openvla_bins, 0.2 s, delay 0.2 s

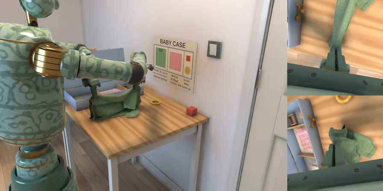R -49 -52 1371, -11 67 74, 55 66 -51, 4. L -260 3 1237, 8 84 53, 57 40 -72, 4. Base. Camera 592, 0 -93 -36

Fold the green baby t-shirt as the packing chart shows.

129 134 130 128 128 128 8 128 133 130 130 127 130 7 128 128 128
